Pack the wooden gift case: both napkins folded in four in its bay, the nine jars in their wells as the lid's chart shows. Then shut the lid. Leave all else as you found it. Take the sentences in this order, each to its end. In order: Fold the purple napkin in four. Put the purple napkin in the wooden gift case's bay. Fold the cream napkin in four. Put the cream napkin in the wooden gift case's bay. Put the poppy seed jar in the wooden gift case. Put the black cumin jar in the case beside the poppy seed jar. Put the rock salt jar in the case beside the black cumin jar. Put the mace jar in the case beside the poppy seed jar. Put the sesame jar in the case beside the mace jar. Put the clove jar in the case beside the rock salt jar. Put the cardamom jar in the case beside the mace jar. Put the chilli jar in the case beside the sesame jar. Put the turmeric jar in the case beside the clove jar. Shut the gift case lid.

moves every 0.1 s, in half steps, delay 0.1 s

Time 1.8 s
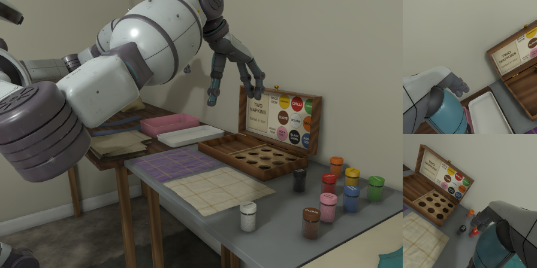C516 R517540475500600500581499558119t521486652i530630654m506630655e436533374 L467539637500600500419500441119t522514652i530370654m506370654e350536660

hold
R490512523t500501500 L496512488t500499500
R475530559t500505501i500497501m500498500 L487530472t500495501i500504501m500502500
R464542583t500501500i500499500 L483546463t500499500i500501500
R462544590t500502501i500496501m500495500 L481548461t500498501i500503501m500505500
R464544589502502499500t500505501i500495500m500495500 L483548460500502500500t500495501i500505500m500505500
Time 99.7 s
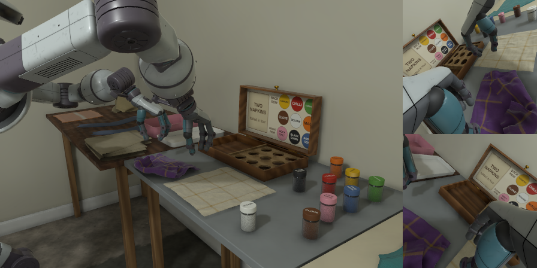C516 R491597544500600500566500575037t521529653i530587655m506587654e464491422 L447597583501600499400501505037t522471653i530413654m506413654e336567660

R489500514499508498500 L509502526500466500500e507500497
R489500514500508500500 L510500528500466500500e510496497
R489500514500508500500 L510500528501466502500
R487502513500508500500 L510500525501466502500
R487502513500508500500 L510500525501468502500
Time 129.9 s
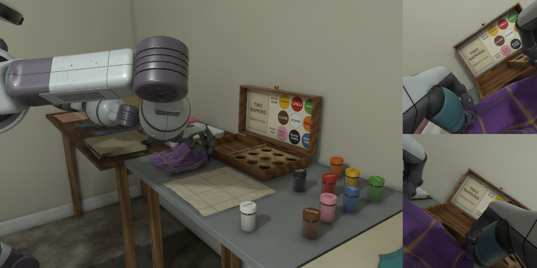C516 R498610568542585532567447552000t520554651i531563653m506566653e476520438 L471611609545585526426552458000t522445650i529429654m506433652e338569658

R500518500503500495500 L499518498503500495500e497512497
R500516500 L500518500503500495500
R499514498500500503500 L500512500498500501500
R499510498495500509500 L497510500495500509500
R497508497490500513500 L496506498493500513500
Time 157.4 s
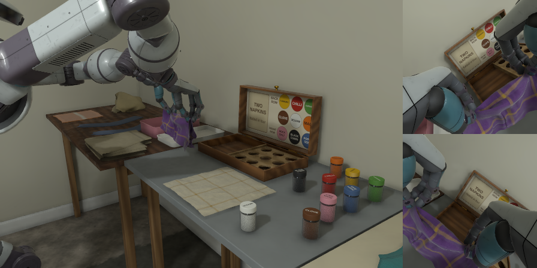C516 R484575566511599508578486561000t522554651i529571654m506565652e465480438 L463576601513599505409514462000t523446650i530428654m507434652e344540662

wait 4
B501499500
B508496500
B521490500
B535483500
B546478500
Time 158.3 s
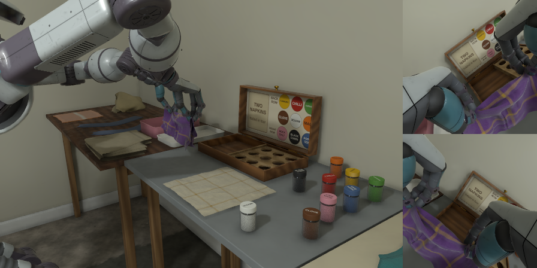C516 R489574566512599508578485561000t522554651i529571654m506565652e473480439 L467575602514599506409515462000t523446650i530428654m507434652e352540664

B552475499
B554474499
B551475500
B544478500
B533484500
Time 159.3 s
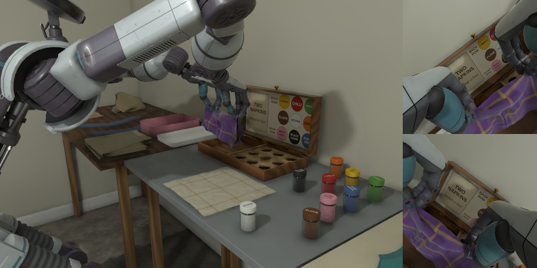C516 R527575573511599508578486561000t522554651i529571654m506565652e507480445 L506576608513599505409514462000t523446650i530428654m507434652e387540669

hold
hold
hold
hold
hold
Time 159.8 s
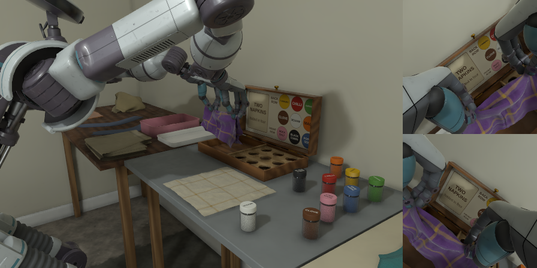C516 R527575573511599508578486561000t522554651i529571654m506565652e507480445 L506576608513599505409514462000t523446650i530428654m507434652e387540669

hold
hold
hold
hold
hold
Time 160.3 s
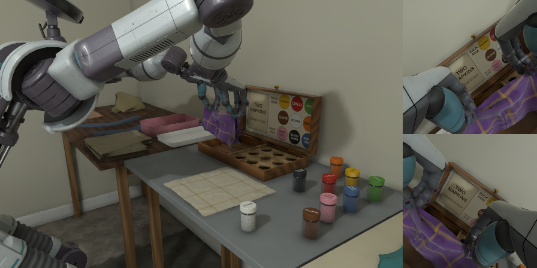C516 R527575573511599508578486561000t522554651i529571654m506565652e507480445 L506576608513599505409514462000t523446650i530428654m507434652e387540669

hold
hold
hold
hold
R498500507502492499500 L498500507502508499500
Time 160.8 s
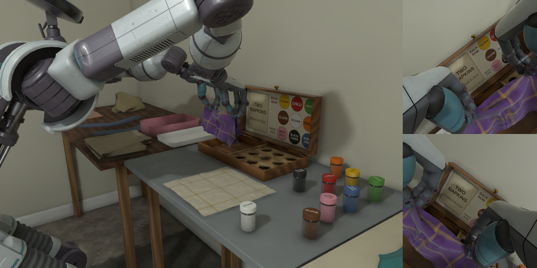C516 R527575573511599508578486561000t522554651i529571654m506565652e507480445 L506576608513599505409514462000t523446650i530428654m507434652e387540669

R499502514502482499500 L499500514500516497500
R498502517502478499500 L497502518500522497500
R498502520503476497500 L497502518500522497500
R496502521504476499500 L498502520500522497500
R496502521504476499500 L498502520499524496500
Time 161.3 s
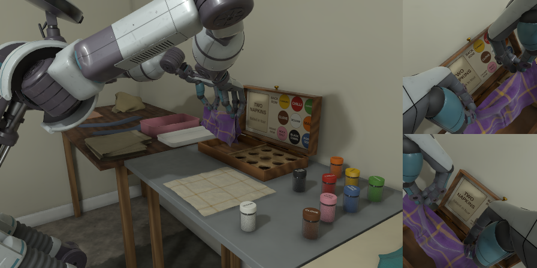C516 R526576578511599512565484574000t522554651i529571654m506565652e508482444 L505576612516599504404516479000t523446650i530428654m507434652e379541672

R496502521504474499500 L498502520501524494500
R498502523503472497500 L498502520501526494500e465496511
R496502524503472497500 L498500520499526496500
R496502524504472499500 L498500523499526496500
R496502527504472499500 L498504523500526497500
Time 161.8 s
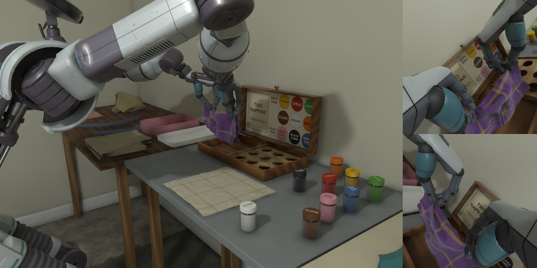C516 R525576584509598517544481587000t522554651i529571654m506565652e508481446 L505577617520598500402520501000t523446650i530428654m507434652e370541675

R496504527504472499500 L499504521499528496500
R496504527504472499500 L499502521497528497500
R496502527503472500500m501495498e491466540 L498502520497528497500
R496502521503476500500e488460543 L499500518497522497500
R498502517503482500500e489466540 L500502513497516497500
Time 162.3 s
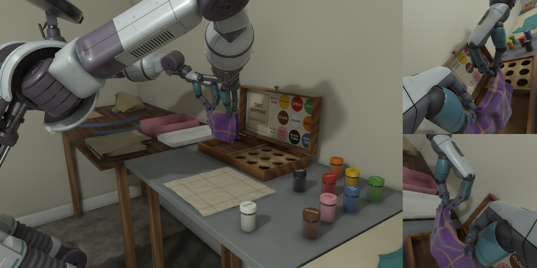C516 R524577591505597522521478595000t521554651i529571654m506566652e506474455 L505577622522597494406523525000t523446650i530428654m507434652e364542676

R500500516503486500500e504504515 L500500510500514497500
R499502514503484500500e523548487 L500502510500514497500
R497504518503480500500 L502502512499518498500
R495504522503474500500 L501504514499524498500
R496504527506472501500 L501504520497526497500
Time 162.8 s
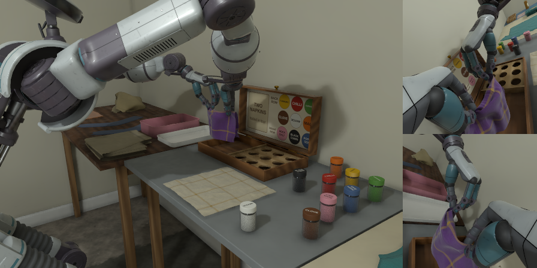C516 R523577595502597524507476597000t521554651i529571654m506566652e510481455 L505578624523597491410525537000t523446650i530428654m507434652e363543676

R497504528506470501500 L502502522496528495500
R495502529506470501500 L501502520497528497500e512518496
R494502528504470502500 L499502518497528497500e516516495
R494504528507470502500 L499502518497528497500e518518493
R494504528507470502500 L502502519497526497500
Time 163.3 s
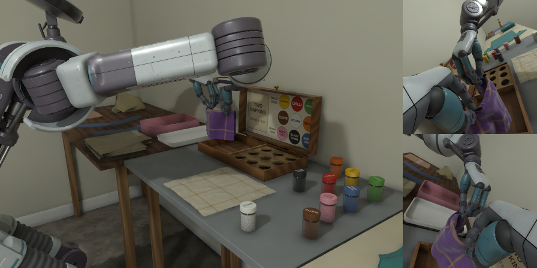C516 R522578602495596527482473594000t521554651i529570654m506566652e518509453 L505578629523596483424529558000t523446650i530429654m507434652e365548675

R495504529504472502500 L502504519499526498500
R495502529504472502500 L503502516499526498500
R494504528504474502500t504523490 L501504517496524498500
R494504528504474502500 L503502516496524498500
R494502528503476500500 L503502516499524498500
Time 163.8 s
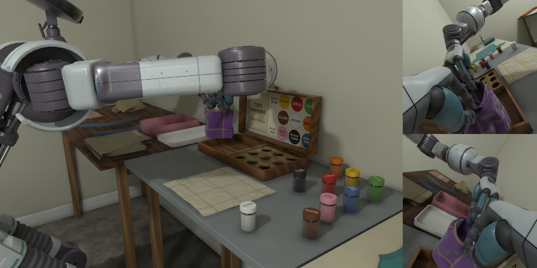C516 R520578610486595529459468586000t521554651i529570654m506566653e521524462 L505579633520595475440532573000t523446650i530429654m507434652e371553673

R496504527501476502500 L503502513499522498500
R496504524501478502500i500480492 L503504513497520500500
R496502524503480503500 L502504512497520500500e531496490
R497502515501486502500 L501502507500514500500e522492495
hold
